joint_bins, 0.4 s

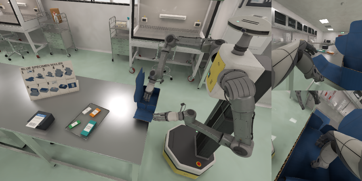R joints 80 39 -123 100 12 -5 67, 535 -21 18, 1 0 -100, 19 98 0, 62, tips 12 12 134, 25 90 135, 6 91 135, -11 94 131. L joints -29 17 -31 117 -84 -42 132, 423 210 83, 81 -18 -56, -51 -70 -50, 89, tips 10 2 133, 25 -104 135, 7 -104 135, -11 -104 131. Torso joints 783. Base. Camera 427 873 894, 20 -72 -66, -96 -29 3

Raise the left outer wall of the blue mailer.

128 128 128 128 128 128 128 165 128 128 128 128 128 128 128 128 128 128 128 128 128 111 122 123 141 93 148 219 128 128 128 128 128 128 128 128 128 128 128 128 128 128 128 128
